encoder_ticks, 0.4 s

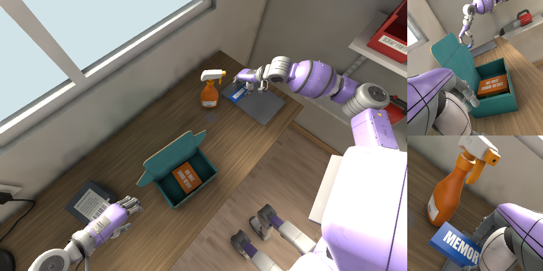R joints 119 56 -83 89 71 -60 29, 642 -281 903, 1 0 -100, 99 13 1, 37, tips 16 21 124, 21 73 125, 4 73 125, -12 70 121. L joints 90 69 -40 76 123 -92 -62, 491 359 938, -7 -24 -97, -32 92 -21, 44, tips 15 -17 124, 21 -76 125, 4 -77 125, -12 -77 121. Torso joints 327. Base. Camera 359 191 1577, 30 -27 -92, -64 -77 1
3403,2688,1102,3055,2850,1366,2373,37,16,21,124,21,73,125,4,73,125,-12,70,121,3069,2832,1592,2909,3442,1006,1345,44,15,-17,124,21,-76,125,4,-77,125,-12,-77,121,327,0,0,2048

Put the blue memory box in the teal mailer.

3401,2678,1100,3270,2743,1271,2618,22,16,34,121,21,65,124,4,69,124,-12,69,121,3068,2833,1592,2910,3442,1007,1344,44,15,-17,124,21,-76,125,4,-77,125,-12,-77,121,327,0,0,2048
